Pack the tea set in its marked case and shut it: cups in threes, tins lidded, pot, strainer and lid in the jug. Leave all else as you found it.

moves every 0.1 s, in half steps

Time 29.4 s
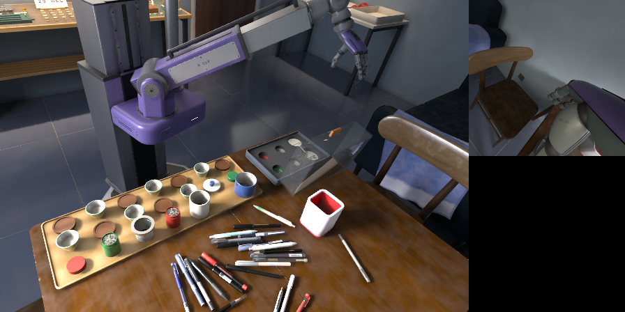C541 R616604494500600500577500436093t515490622i521603619m504605623r487605619l472601598e570565507

R497498499
hold
Ri501500500r500493502l500498501
Ri502500500m501500500r500464501l501481507
Rm502500500r501442485l504457503
Rm502500500r503440464l509440482
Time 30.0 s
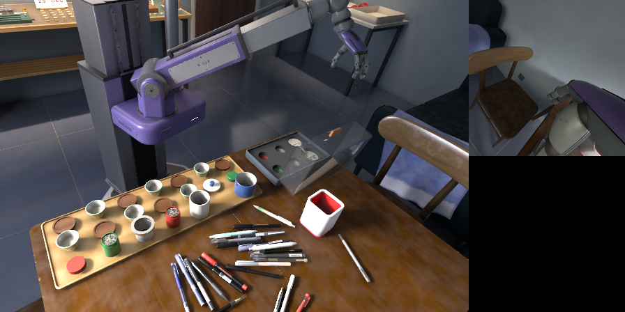C541 R616604494500600500577500436093t515490622i523603619m505605623r487570620l473581605e570565507

Ri501500500r504462462l509452467
Rr503485473
Rr501498490l502495487
Rr500499495l502499498
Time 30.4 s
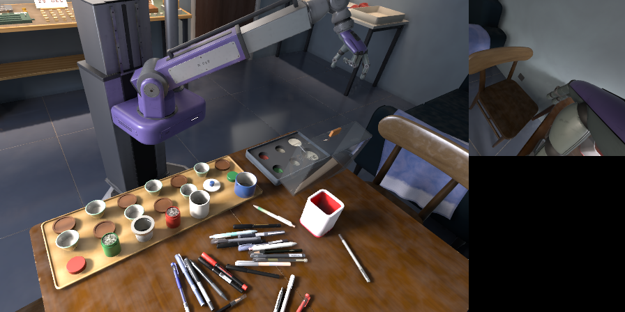C541 R616604494500600500577500436093t515490622i524603619m506605623r491532581l481533574e570565507

Rr500499497l501499498 B496499497
B487495488
B474490477
Rl501500498 B462486467
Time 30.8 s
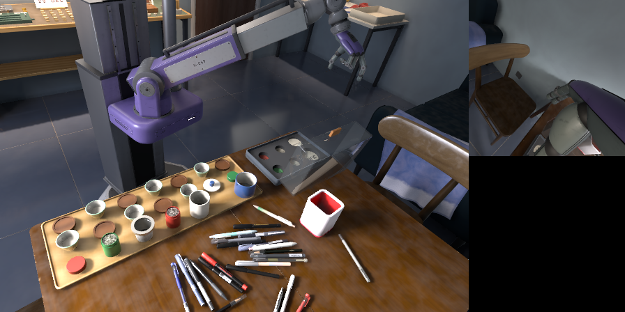C541 R610604489500600500575500434093t515490622i524603619m506605623r491532579l481532572e564565504

Rr500500499l501500499 B452483459
B446482454
B443481451
B444481452
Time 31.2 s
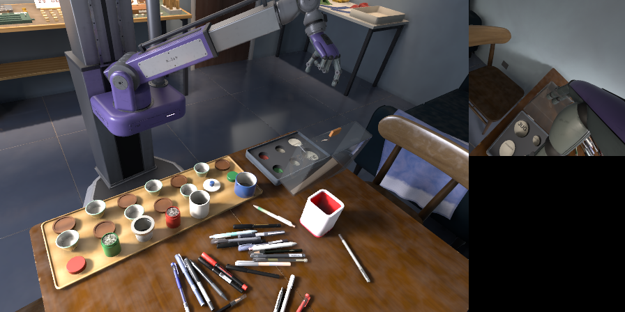C541 R587604476500600500566500425093t515490622i524603619m506605623r491532578l482532571e540565495

B450483456
B456485461
B467488471
B479492482
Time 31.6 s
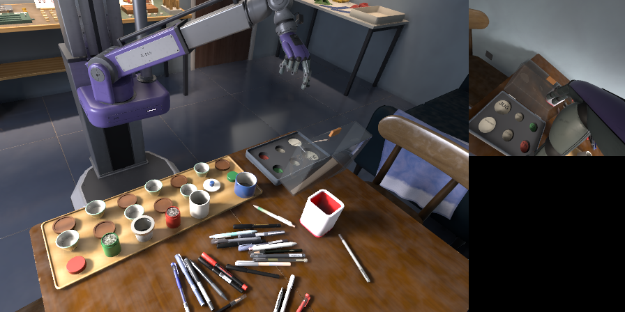C541 R559603464500600500556500417093t515490622i524603619m506605623r491532578l482532571e519565490

B491497492
hold
hold
hold
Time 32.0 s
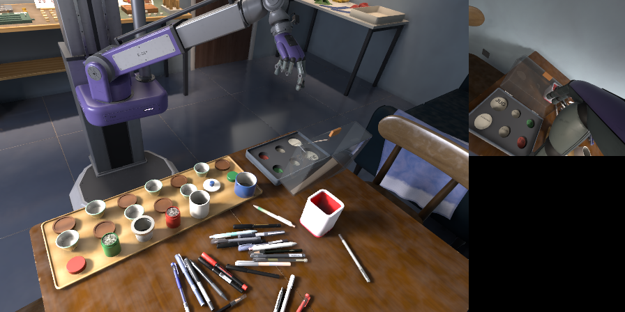C541 R557604463500600500554500416093t515490622i524603619m506605623r491532578l482532571e516565489

hold
hold
hold
R488484495500498500500t500504500i500497501m500497500
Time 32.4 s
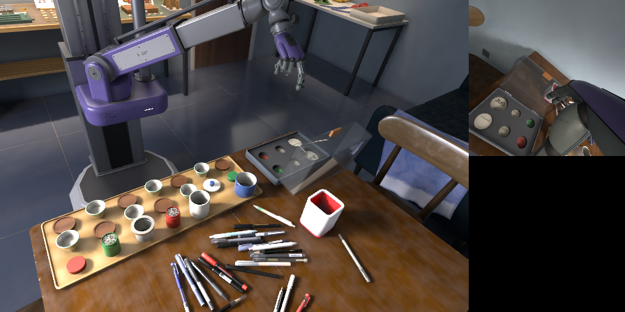C541 R556604463500600500555500416093t515490622i524603619m506605623r491532578l482532571e516565489

R477472485500494500500t500507500i500494502m500493500
R449472465500488500500t500510500i500492503m500490500
R425482448500482500500t500510500i500492502m500489500
R407490434500474500500t500511500i500491502m500489500
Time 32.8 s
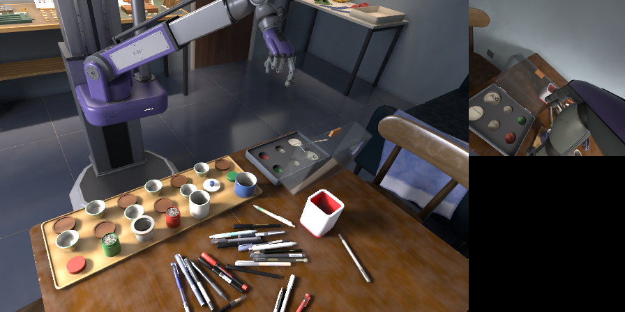C541 R547599456500600500561500421080t515500622i524595622m506595623r491532578l482532571e506561482

R397498428500468500500t500510500i500490501m500490500
R397510428500466500500t500503500m500495500
R404524432500464500500t500501500i500496500m500497500
R418554442500462500500
